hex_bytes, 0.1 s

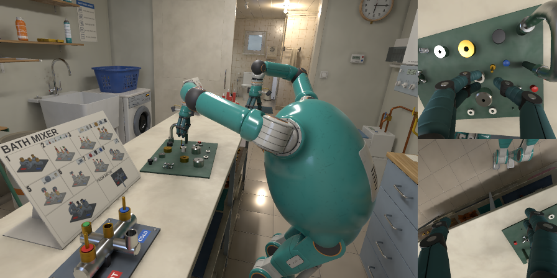R 250 300 1318, 1 100 1, -58 1 -82, 126, tips 0 -75 146, 12 74 147, -12 74 147. L -113 408 1251, -12 99 -8, 36 12 93, 21, tips 0 19 145, 12 -18 147, -12 -19 146. Base. Camera 501, 1 33 95, 100 -5 0

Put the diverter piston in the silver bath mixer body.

80080080080080080000080080080080080080080080080080080C801800800800D56800800800800800800800800800800800800
